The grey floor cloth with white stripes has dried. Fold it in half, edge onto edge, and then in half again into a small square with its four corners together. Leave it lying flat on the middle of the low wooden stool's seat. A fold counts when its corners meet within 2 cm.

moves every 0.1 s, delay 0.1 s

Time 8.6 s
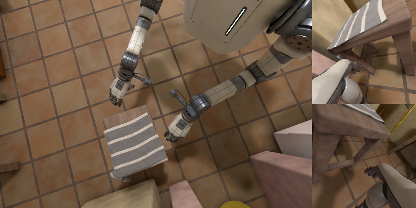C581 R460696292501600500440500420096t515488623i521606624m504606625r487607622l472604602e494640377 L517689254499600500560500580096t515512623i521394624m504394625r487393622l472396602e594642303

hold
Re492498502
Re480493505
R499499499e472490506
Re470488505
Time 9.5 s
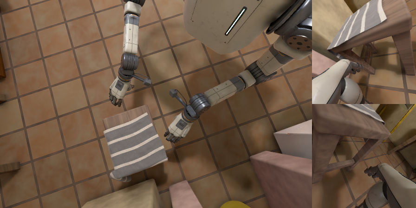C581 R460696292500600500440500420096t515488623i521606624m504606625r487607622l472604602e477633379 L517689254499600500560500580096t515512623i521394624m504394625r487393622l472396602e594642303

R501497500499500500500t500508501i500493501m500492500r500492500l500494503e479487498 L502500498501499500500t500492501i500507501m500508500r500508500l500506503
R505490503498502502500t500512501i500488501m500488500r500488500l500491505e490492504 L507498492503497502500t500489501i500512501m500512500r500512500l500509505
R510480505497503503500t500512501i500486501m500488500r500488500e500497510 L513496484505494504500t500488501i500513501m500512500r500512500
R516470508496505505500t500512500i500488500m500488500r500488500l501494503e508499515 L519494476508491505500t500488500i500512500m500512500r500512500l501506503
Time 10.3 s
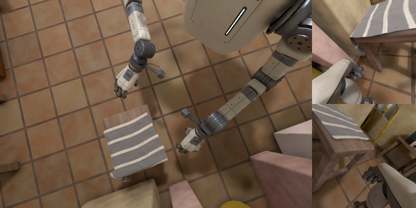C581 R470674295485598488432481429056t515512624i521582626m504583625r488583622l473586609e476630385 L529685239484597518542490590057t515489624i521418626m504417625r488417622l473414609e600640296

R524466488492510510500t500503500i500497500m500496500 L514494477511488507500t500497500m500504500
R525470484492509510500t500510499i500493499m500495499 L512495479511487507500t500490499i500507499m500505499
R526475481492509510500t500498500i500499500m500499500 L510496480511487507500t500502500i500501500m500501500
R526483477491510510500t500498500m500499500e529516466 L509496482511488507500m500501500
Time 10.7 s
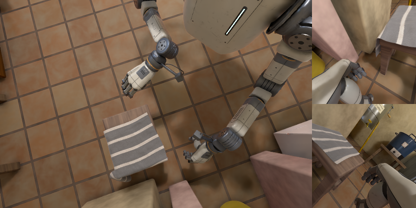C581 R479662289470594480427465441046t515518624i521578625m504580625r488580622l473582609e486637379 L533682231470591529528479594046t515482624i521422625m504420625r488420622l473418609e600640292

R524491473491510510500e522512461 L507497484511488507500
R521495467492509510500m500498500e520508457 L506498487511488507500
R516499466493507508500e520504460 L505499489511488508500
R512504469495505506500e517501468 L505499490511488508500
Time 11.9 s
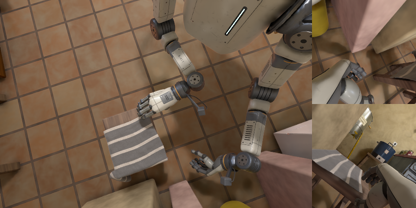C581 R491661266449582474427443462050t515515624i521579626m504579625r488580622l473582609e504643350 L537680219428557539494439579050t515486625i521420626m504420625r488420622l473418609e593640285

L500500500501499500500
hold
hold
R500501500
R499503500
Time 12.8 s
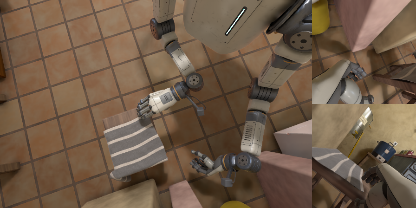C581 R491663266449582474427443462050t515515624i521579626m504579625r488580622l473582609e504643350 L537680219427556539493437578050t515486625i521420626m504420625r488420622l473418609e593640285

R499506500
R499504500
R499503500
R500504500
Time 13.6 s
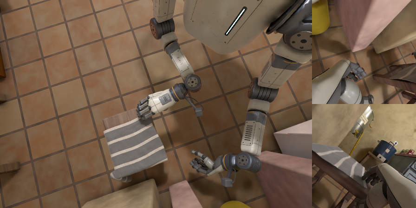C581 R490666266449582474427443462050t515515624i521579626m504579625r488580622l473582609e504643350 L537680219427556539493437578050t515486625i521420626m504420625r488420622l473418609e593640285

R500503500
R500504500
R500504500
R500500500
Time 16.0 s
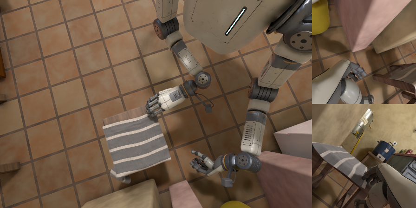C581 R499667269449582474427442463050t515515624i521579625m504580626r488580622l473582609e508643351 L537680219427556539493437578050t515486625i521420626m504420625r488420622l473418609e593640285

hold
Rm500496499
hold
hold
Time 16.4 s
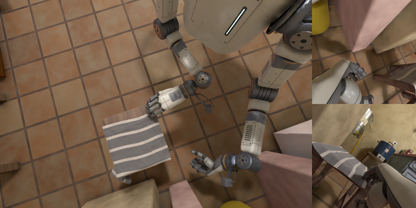C581 R499667269449582474427442463050t515515624i521579625m504580625r488580622l473582609e508643351 L537680219427556539493437578050t515486625i521420626m504420625r488420622l473418609e593640285

hold
hold
hold
hold
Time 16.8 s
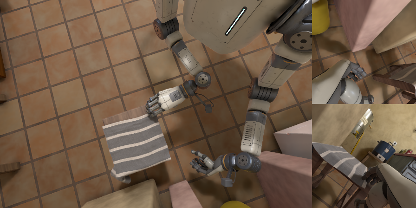C581 R499667269449582474427442463050t515515624i521579625m504579625r488580622l473582609e508643351 L537680219427556539493437578050t515486625i521420626m504420625r488420622l473418609e593640285

hold
hold
hold
Ri501500500
hold
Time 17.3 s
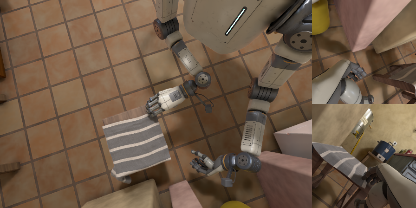C581 R499667269449582474427442463050t515515624i521579625m504579625r488580622l473582609e508643351 L537680219427556539493437578050t515486625i521420626m504420625r488420622l473418609e593640285

hold
hold
hold
Ri499500500
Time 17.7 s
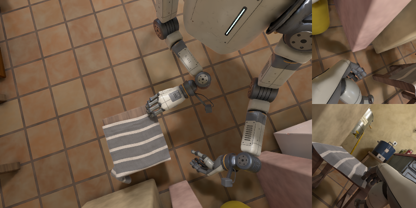C581 R499667269449582474427442463050t515515624i522579625m504579625r488580622l473582609e508643351 L537680219427556539493437578050t515486625i521420626m504420625r488420622l473418609e593640285

hold
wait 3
Rm501496500
hold
hold
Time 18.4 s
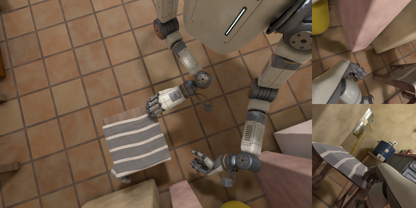C581 R499667269449582474427442463050t515515624i521579625m504579625r488580622l473582609e508643351 L537680219427556539493437578050t515486625i521420626m504420625r488420622l473418609e593640285

R500501500e493499497
Re487498493
Rt500505500i500495500m500498500r500495500l500495500e487498492 Lt500499500i500501500r500502500l500502500
R500500500499499501500m499499500 L500500500502498502500t500494500i500503500m500501500
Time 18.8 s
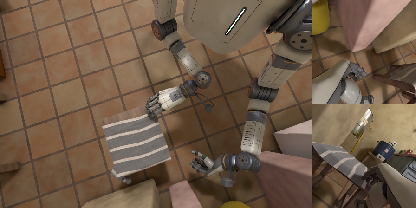C581 R499667269449582473428442463050t515515624i521579625m505579626r488580622l473582609e505643349 L537680219427556539493437578050t515486625i521420626m504420625r488420622l473418609e593640285

R499499499499499503500i500495500m499500500r500495500l500495500 L500500500505496504500t500499500i500501500m499500500r500502500
R498499499497499505500t500504500i500495500r500495500l500495500 L500501501507493505500t500493499i500504500m500502500
R498500498495499508500t500504500i500495500r500495500l500495500 L500501501509491507500t500501500i500501500
R498502498495499510500i500495500r500495500l500495500 L501501501510490508500
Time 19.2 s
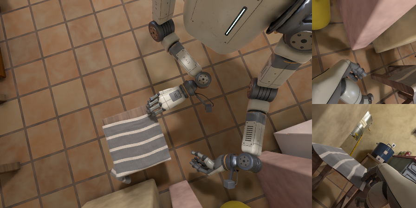C581 R499667269444577470432437464041t515520624i521573626m504579626r488573622l473575609e503642348 L537679220421548537492431572044t515481624i521423626m504421625r488422622l473420609e592640286

R498501498494499511500t500504500i500495500r500495500l500495500 L501501501510490508500i500499500
R498501498493499511500t500504500i500494500r500495500l500495500 L500501502511490508500
R498501498494499511500t500504500i500495500r500495500l500495500 L500500502511490508500
R498501498494499510500t500504500i500494500r500495500l500495500 L499500501510490508500e501501504
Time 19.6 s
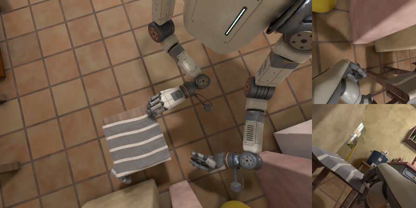C581 R498667268434566464442425468034t515524624i521567626m504579626r488568622l473570609e503642347 L537679220411534532491421560045t515483625i521423626m504422625r488422622l473420609e590641287

R499500498495499509500t500504500i500494500r500495500l500495500 L499501502510490507500e505501504
R499499499497499507500t500504500i500494500r500495500l500495500 L500500502510490507500
R498499499498499504500t500504500i500494500r500495500l500495500 L499499502510490508500e503500505
R498498499t500504500i500494500r500495500l500495500 L499499502510490508500e506500505
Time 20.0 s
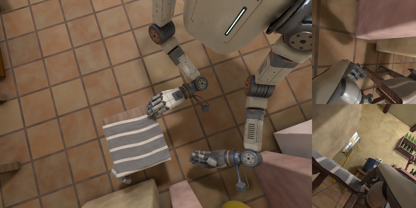C581 R497666267427553458454415473026t515529624i521560626m504579626r488562622l472564609e503642345 L536679220404519522492411545046t515483625i521423626m504422625r488422622l473420609e591641289

R498498499t500504500i500494500r500495500l500495500 L499500501510490507500
R498498499t500504500i500494500r500494500l500495500 L498499502510489508500e503501507
R498498499t499505500i500493499r500494500l500495500 L498499502511489509500e506500507
R498498499t499505500i500493499r500494500l500495500 L499499502510490508500e507499506
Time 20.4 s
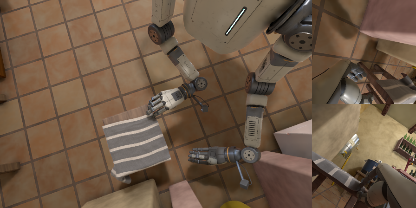C581 R496665266426552457455415474018t516533625i521554626m504579626r488556622l472557609e502642345 L535678220400505508498405530046t515483625i521423626m504422625r488422622l473420609e593642292

Rt500505500r500494500l500495500 L498498502510491507500e506500506
R499499500t500505500r500495500l500495500 L498499502508493506500
Rt500506500r500499499 L498499501505495505500
R497498504500499499500t500507500r500500499 L499499500503497502500
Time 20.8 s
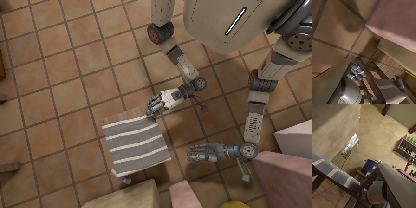C581 R496665266426552457455415474011t515537625i521547625m504579626r487549622l472551609e502642345 L535677221400494495505401516046t515483625i521423626m504422625r488422622l473420609e595642295

R495497509501498498500t501509499l501499500
R493495516502498497500 L500500500
R491493520503498496500t502515494i499493497m500496499r500508500l500509500
R490492522503499496500t503525488i498486494m500493498
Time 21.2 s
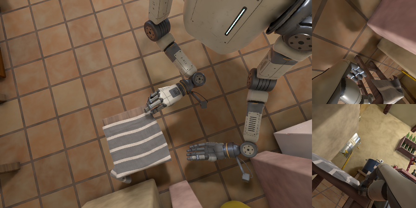C581 R494663270429555457453417471009t514540626i521549625m504579626r487549621l472549609e498642350 L534676221401492492507401513046t515483625i521423626m504422625r488422622l473420609e594642295

R491493522502500496500t505533483i498481491m501490498l500508500e490499526
R493496518502500497500t502503500i499499500m500497501r500496500l500498500e497500523
R495497512501500498500i499503501m500497501r500496500l500495500e500500517
R497498506t504494504m500497501r500495500
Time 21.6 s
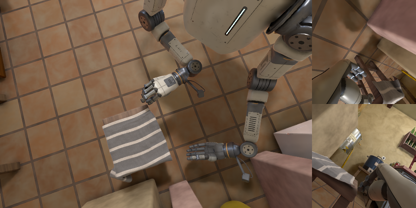C581 R490661279433561458448421468000t511553620i521544623m504571624r487556621l472558609e493642361 L534676221401492492507401513046t515483625i521423626m504422625r488422622l473420609e594642295

R499500502m500495500r500495500l501494500
Rt505494501i500505501m500495500r500499500l501500500
R500500500m500495500
Rm500495500
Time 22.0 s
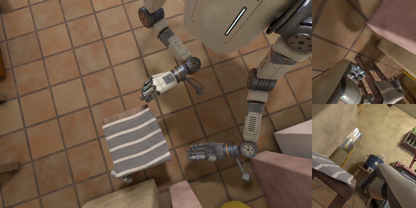C581 R490660281433562458448421468000t510550623i521546624m504567625r487549622l472551609e493642363 L534676221401492492507401514046t515483625i521423626m504422625r488422622l473420609e594642295

Ri500504502m500495500
Rt504494502i501505502m500495500
Rm500495500
Rm500495500
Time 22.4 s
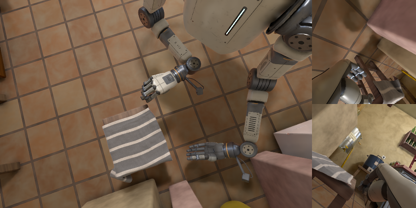C581 R490660281433562458448421468000t510548622i521546624m504561625r487551621l473553609e493642363 L534676221401492492507401514046t515483625i521423626m504422625r488422622l473420609e594642295

Rt503494502i501505502m500495500
Ri502505503m500494500
Rm500494499
R500500499t503487501i502512501m500504499r500507500l500509500
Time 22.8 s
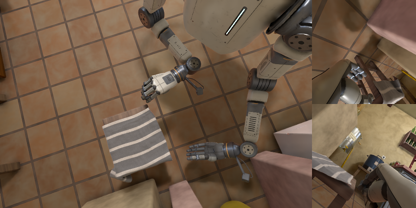C581 R490660281433562458448421468000t510545623i522548625m504557626r487551621l473553609e493642363 L534676221401492492507401514046t515483625i521423626m504422625r488422622l473420609e594642295

R502499497501500498500t501477500i501520500m500518500r500520501l498519500
R503498493502500497500t501473500i500525501m500524501r500525501l499524500
R505497489503499496500t501480500i500520500m500518500r500518500l500515501
R506497486504499494500t501490500i498511499r500509499l501511500
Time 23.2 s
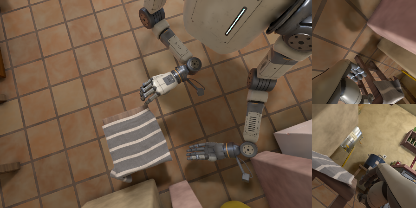C581 R490660279435564459446423466029t513525624i524567626m504569626r487568622l471570610e494642362 L534676221401492492507401514046t515483625i521423626m504422625r488422622l473420609e594642295

R505498485504500493500m500503499r500505499
R504498484504500493500
R503500483505499493500t501500500i499501500
R501501483506499492500
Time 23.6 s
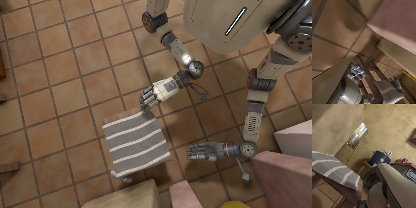C581 R493659272443573463438432461049t514515624i522578625m504578625r487578621l472580610e497643356 L534676221401492492507401514046t515483625i521423626m504422625r488422622l473420609e594642295

R500502484505499492500
R499504485504499494500
R497507487503500496500
R495508489501500498500
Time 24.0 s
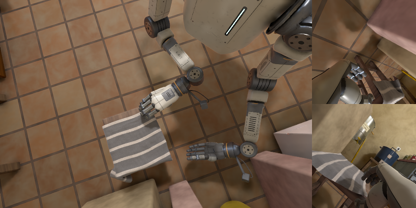C581 R493661266450581468433441456049t515515624i521579626m504578625r487579621l472580610e499643352 L534676221401492492507401514046t515483625i521423626m504422625r488422622l473420609e594642295

R496507493
R497506496
R498504498
R499501499
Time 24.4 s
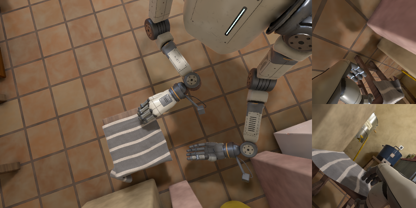C581 R492664262452582469432442455049t515515624i521579626m504578625r487579621l472580610e499642349 L534676221401492492507401514046t515483625i521423626m504422625r488422622l473420609e594642295

hold
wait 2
R500503500
R499505500
R499505500
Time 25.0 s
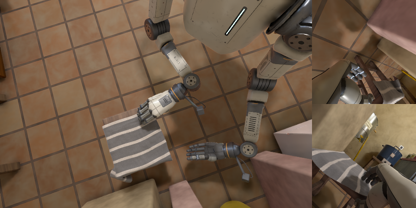C581 R491665262452582468432442455049t515515624i521579626m504578625r487579621l472580610e499642349 L534676221401492492507401514046t515483625i521423626m504422625r488422622l473420609e594642295

R500504500
R500504500
R500504500
R500504500
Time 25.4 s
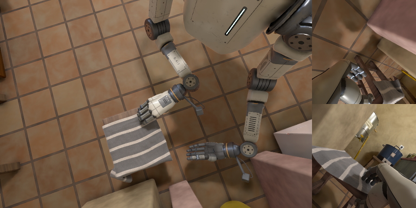C581 R491667262452582468432442455049t515515624i521579626m504578625r487579621l472580610e499642349 L534676221401492492507401514046t515483625i521423626m504422625r488422622l473420609e594642295

R500503500
R500504500
R500505500501500499500
R500500500501500499500i500499500
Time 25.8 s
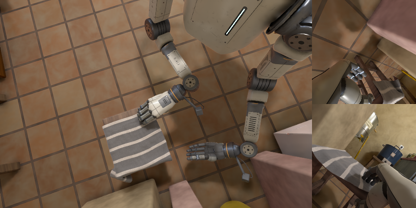C581 R491667262451581468432442456050t515515624i521579625m504579625r487579621l472580610e499642349 L534676221401492492507401514046t515483625i521423626m504422625r488422622l473420609e594642295

R500499501
Ri500498500m500498501
R500500500500500500500
hold
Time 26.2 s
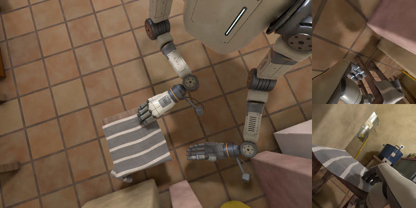C581 R491667262452582469432442455049t515515624i521578626m504579626r487579621l472580610e499642349 L534676221401492492507401514046t515483625i521423626m504422625r488422622l473420609e594642295

hold
R500501503m501499500
R500501507
R499501512m500498499
R499501515
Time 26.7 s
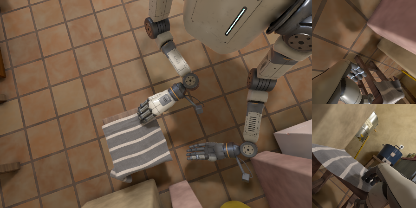C581 R491667264452582468432442455049t515515624i521578626m505579626r487579621l472580610e499643351 L534676221401492492507401514046t515483625i521423626m504422625r488422622l473420609e594642295

R499501518
R499501519
R499501517
R500500515
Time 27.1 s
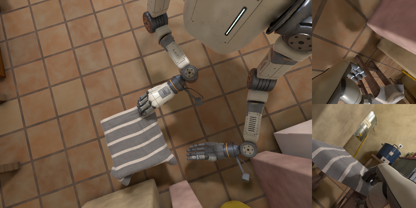C581 R491667272452582468432442455049t515515624i521578626m504579625r487579621l472580610e497643359 L534676221401492492507401514046t515483625i521423626m504422625r488422622l473420609e594642295

R503496511
R506493509500499500500
R508492513496496504500
R509494521492494509500m500501500
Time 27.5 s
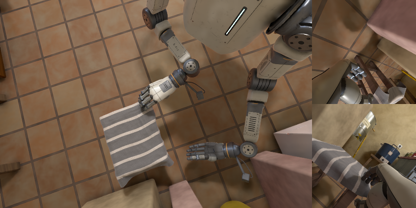C581 R492665277452581467433442455048t515515624i521578626m504577625r487579621l472581610e497643362 L534676221401492492507401514046t515483625i521423626m504422625r488422622l473420609e594642295

R511499525490492512500e487495523
R513503525489491513500e487494520
R511505521490491512500
R509506517491492510500
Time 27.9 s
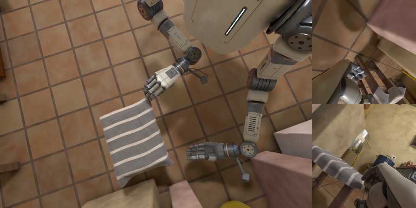C581 R498665287443563448452423458048t515515624i521578626m504578625r487579621l472581610e491640373 L534676221401492492507401514046t515483625i521423626m504422625r488422622l473420609e594642295

R506504510494495506500
R502502503
hold
hold
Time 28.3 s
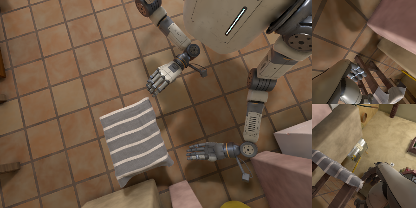C581 R499666290442557442459418460048t515515624i521578626m504578625r487579621l472581610e490640374 L534676221401492492507401514046t515483625i521423626m504422625r488422622l473420609e594642295

hold
hold
R500500501500499501500t500503500i500498500r500497500l500497499 L499500499497501501500t500497500i500502500r500502500l500502500
R499501501499498503500t501512499i500494499m500497499 L499501499493502503500t500492499i500504499m500502500e503500499
R498501502497497505500t500505500i500497500m500499500 L498501498489502505500t500497500i500502500m500501500l500502500e504499497
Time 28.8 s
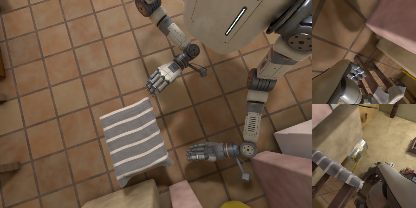C581 R499666290442557441460418460047t515516624i521577626m504578625r487578621l472579609e490640374 L534676220401491493508402517044t515482625i521424626m504422625r488423622l473421609e594642295

R497502503495496506500t501513498i500493499m500495499 L497501497486503506500t500501500m500502500
R496502503495495507500t500496501i500502501m500499501 L494501496485504507500
R496502502495495509500i500502500 L493501495484504507500e493500490
R496502502494495509500 L492501495484504507500e496499487
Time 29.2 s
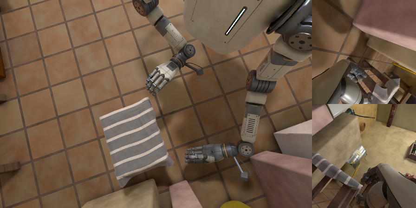C581 R497666291441547434471412464035t516524624i521573625m504575625r487576621l472577609e487639375 L532676219402480501519409536041t515481624i521425626m504424625r488424622l473422609e593642293

R495502502493494509500 L491501495485504507500
R494502501493493510500 L490501496486504507500
R494502499493493510500 L488500496486504506500
R492503496493494510500 L485499497486504505500
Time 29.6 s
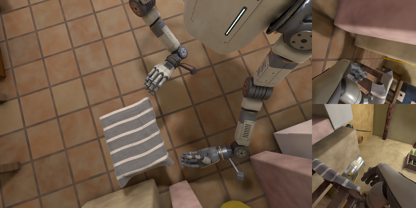C581 R495666291442531424488405471042t515519625i521575625m504576626r487576621l472577609e484638373 L528676218405471512531421554042t515481624i521425626m504425625r488424622l473422609e589641287

R489502492493494510500 L482498498487503505500
R488501489495495508500 L481496501491502504500
R488501487497497505500 L481495502495501502500
R489500485 L483495504498501501500
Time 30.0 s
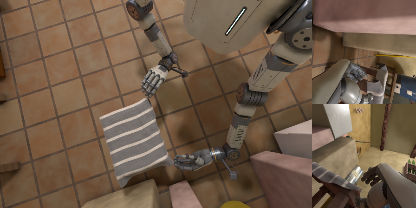C581 R491666287445516418503402480042t515519625i521575625m504576626r487576621l472577609e482638369 L521675218408467521538433564042t515481624i521425626m504425625r488424622l473422609e582640281

R492500486500499501500 L485495504
R495500489 L489496504
R496500493 L492497503
R498499496 L497498502
